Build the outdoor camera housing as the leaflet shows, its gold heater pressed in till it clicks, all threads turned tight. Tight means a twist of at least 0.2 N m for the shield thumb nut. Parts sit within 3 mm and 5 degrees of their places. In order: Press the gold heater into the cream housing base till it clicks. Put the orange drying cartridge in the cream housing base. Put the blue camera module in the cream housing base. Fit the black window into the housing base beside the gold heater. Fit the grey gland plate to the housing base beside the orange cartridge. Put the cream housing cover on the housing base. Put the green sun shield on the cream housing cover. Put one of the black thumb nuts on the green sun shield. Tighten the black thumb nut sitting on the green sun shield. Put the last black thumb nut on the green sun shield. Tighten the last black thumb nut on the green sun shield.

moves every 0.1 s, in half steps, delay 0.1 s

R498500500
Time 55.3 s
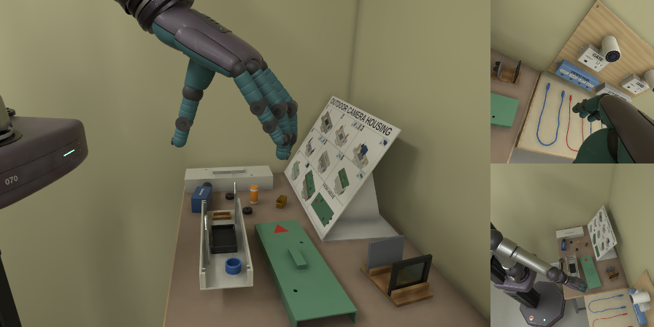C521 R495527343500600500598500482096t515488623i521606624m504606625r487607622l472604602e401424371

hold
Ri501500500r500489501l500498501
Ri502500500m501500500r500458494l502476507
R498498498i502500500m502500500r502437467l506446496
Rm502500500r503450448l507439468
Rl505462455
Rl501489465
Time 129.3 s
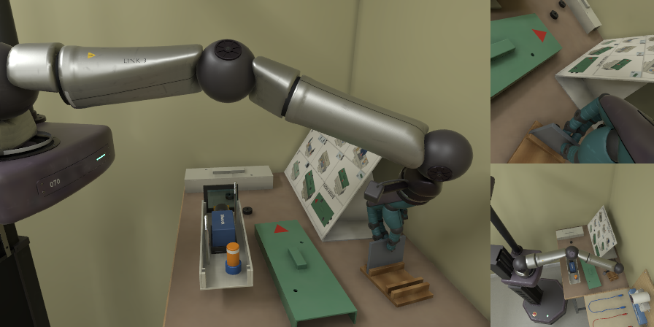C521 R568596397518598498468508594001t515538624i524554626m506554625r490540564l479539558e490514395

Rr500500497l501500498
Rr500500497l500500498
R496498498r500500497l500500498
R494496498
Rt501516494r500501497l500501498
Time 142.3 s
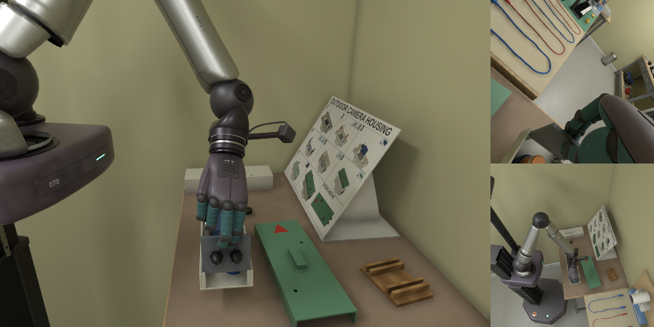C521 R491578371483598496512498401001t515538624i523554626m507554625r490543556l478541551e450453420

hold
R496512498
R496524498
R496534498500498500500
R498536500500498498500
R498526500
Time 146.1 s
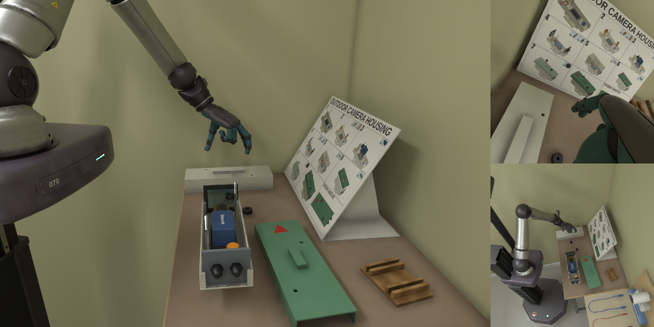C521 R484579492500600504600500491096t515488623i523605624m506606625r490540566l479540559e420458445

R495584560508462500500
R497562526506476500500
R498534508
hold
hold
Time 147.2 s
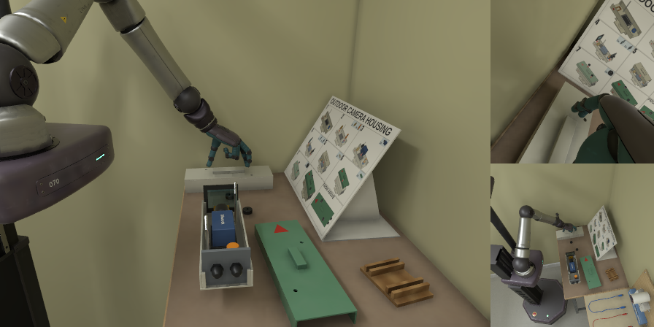C521 R484595503499600508599500511096t515488623i523605624m506606625r490540566l479540559e419472456

R500518498
R500508498
hold
hold
R498502498500498500500t500505501i500493501m500495500
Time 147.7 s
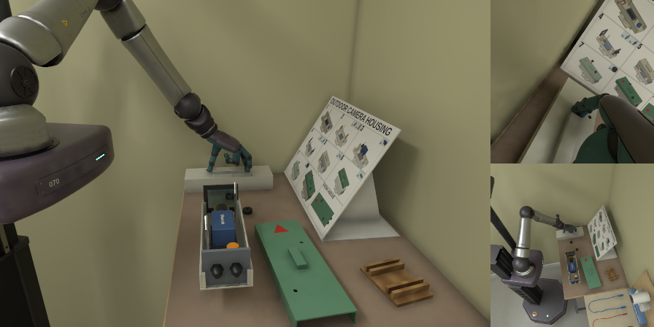C521 R484599503499600508599500511096t515488623i523605624m506606625r490540566l479540559e418476458

Ri500492501
Ri500493501m500495500
Rt500503501i500499501m500494501
Rm500494501
hold
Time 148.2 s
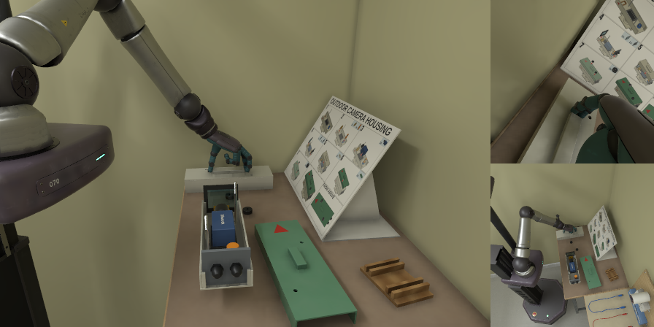C521 R484599503499600508599500512096t515489623i523602625m506603625r490540566l479540559e418476459

Rt500505501m500499500
Rt500517503i500492502m500493501r500500498l500500499
Rt500529504i500485503m500487501r500500497l500500497
Rt501538502i499480503m500481500
Rr500500497l501500498
Rt501536502r500500497l501501498
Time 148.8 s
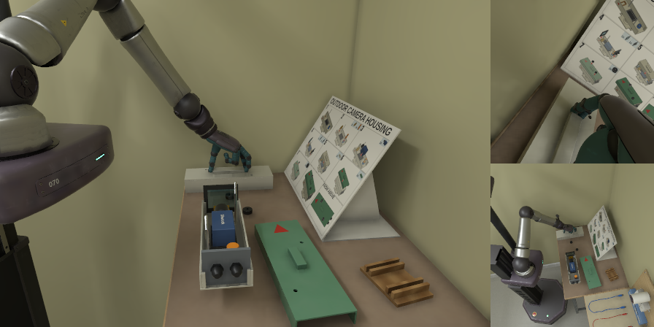C521 R484599503499600508599500512095t515492624i524602625m506602625r490540564l479540557e418476459

Rr500500497l501501498
Rr500500497l500500498
Rr500500497l500500498
hold
Rr500501498l500501498
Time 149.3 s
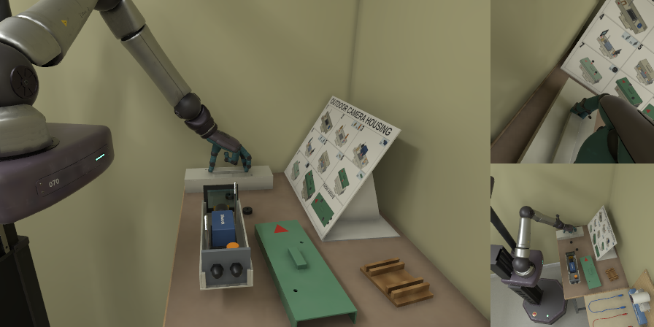C521 R484599503499600508599500512094t515492624i524601625m506601625r491540559l479540553e418476458

R498488490500504500500
R499460476500512500500
R500432448500524500500r499501499l500501499e502436460
R502408414502534500500e497414444
R503400386502542500500e493408434
R504402370500546500500r500501499e491410430
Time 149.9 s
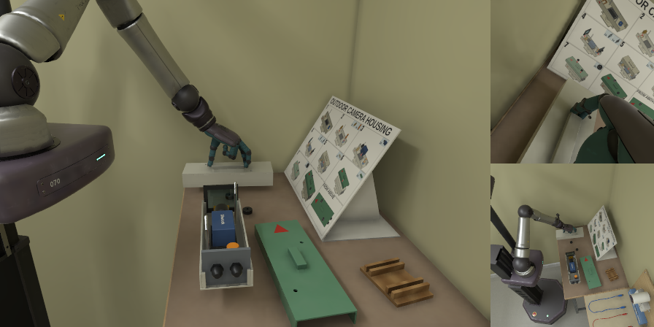C521 R484591497500600509600500501094t515492624i524601625m507601625r490542557l478542551e418468454

R502406366500546500500e491414424
R502410362498546500500e494420420
R502412362498546500500e494424414
R502418362498546500500t501525492i500477495m500481497r500501499
R502418364500546500500t502526488i500475493m500476495
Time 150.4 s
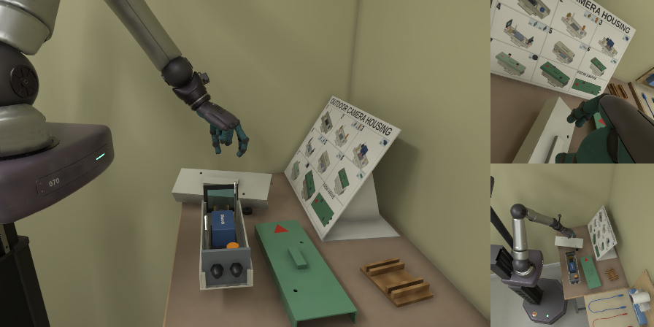C521 R485572470503600509595500469043t516525626i522583628m506584625r490542556l478542551e415449437

R503440398500534500500t499506499i501513498m500496501r500498510l501497509
R501466442t498491504i501512502m500499503
R499488478i501499501m500500503r500498508
Rt499498502i500494500l500500502
Ri500493500m500495500
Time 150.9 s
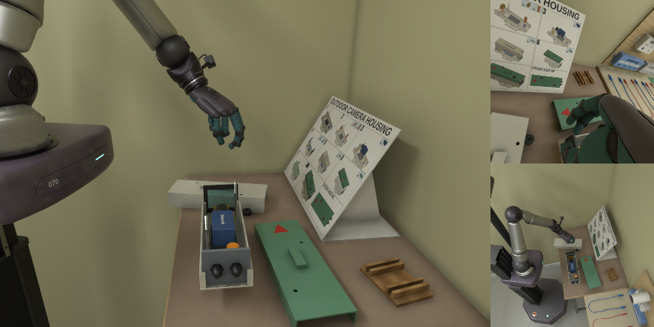C521 R485561451505600508586500450023t515535624i524576626m506570625r490540565l479539559e413440425

Rt500505500i500494500m500495500
Rt500505500m500495500
Rt500504500i500493500m500495500
Rt500504500i500493500m500495500
Rt500504500i500493500m500495500
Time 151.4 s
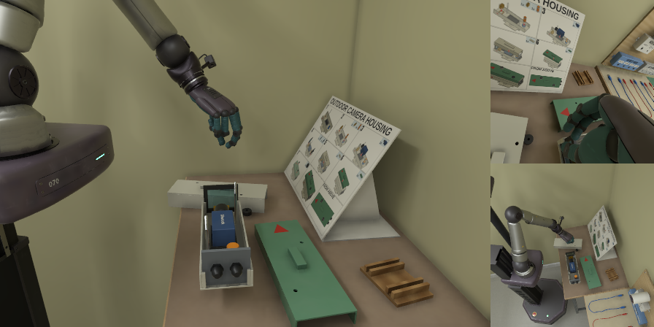C521 R485561451505600508586500450009t515540625i524565626m506562625r490540566l479539560e413440425

Ri500493500m500495500
Ri500493500m500494500 B497503500
Ri500493500m500494500 B487511500
Rt500504498i499496498m500497498 B475521500
Rt502517493i498491496m499492496r500500498l500500498 B467527501
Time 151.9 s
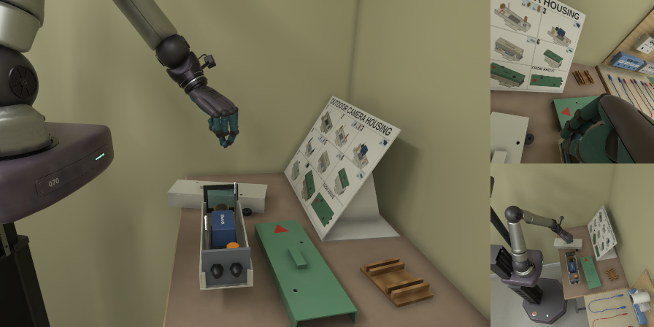C521 R484561452504600508586500450000t515543625i524555626m506554626r490540566l479539560e412440427

Rt502520491i497490495m499491495r500500497l501500497 B469525501
Rt501509496i499495498m500495498r500500497 B479517501
Rt500502500i499498500m500499500r500500497l501501497
Rt500501500i500499500r500500497
Rt500502499m499500500l500500498
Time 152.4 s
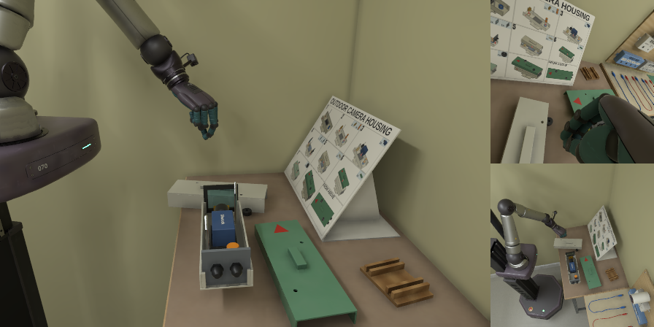C521 R472560467505600508587499450000t515545624i524553625m506552625r490540562l479539557e401440439

Rm500499499r500501498l500501498
Rl500501499
Rr499501500
Rt500504499i499498499l500500501
hold
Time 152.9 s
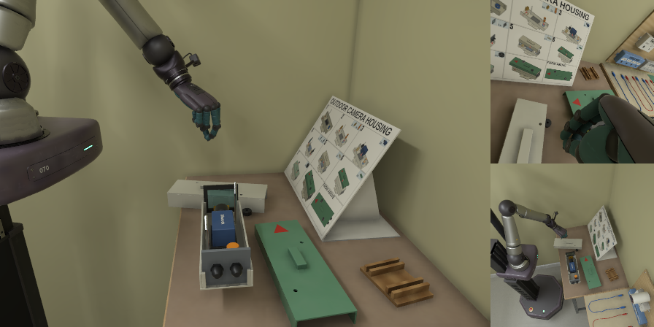C521 R473561465505600508587500450000t515544624i524553625m506553625r490541560l479541554e402440439

hold
hold
R502516502498518500500t500501500i500501500m500501500
R504536508498538502500t500481504i502518504m501518504r500500502l500499501
R507554512496558502500t500456502i503539502m501539503r501498503l501498503
R509564514496568504500t500447498i500547498m500549499r501498504l500499504
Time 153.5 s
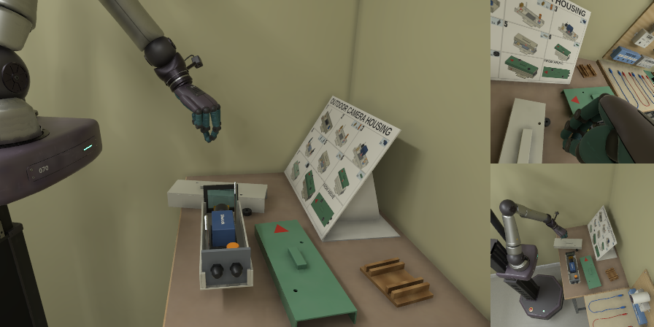C521 R474563466505600507582500443001t515541625i524558627m506557626r490541561l478540555e403443442

R509568514496572504500i498534495r500499503l501499503
R507570514498574506500t500481496
R509568514498574506500r500501501
R509568514500574506500r500501501
R509568514500574506500r500501501
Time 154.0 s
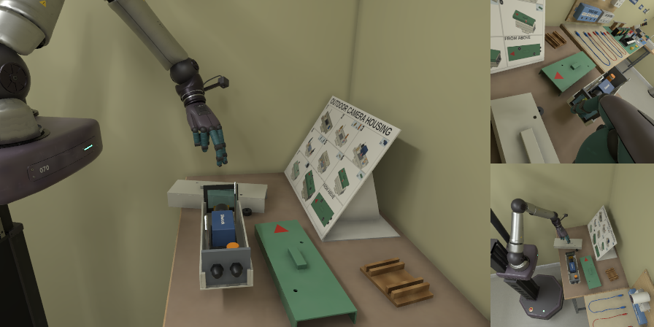C521 R476577469504600502544500410096t515489623i524603625m506606625r490539565l479539559e413458458

R509568514500572506500
R507564512500566506500
R508554510500558504500
R504534506500538502500
R502516502
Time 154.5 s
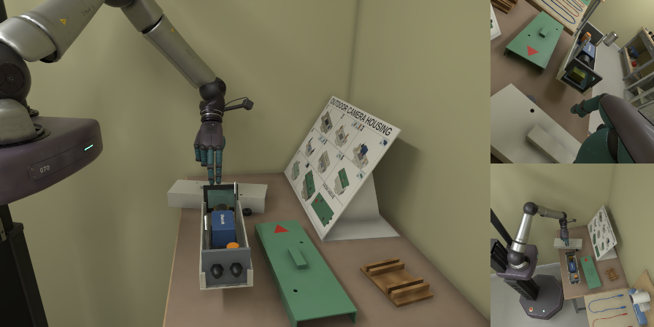C521 R478590472501600500495500400096t515488623i524603625m506606625r490540566l479539559e426475466

hold
R498500498502502500500
hold
hold
hold
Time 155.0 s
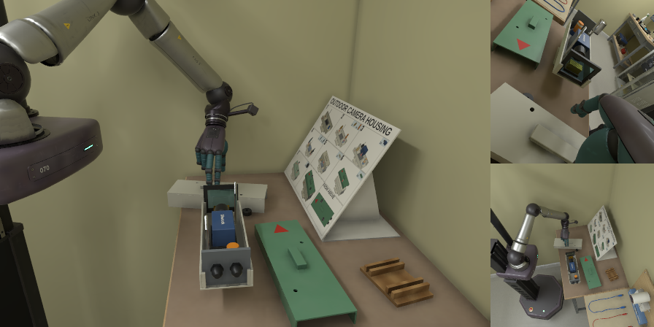C521 R478593473500600500486500401096t515488623i524603625m506606625r490540566l479539559e428478466

R498516500
R496534500
R496548500
R498550500
R498540498
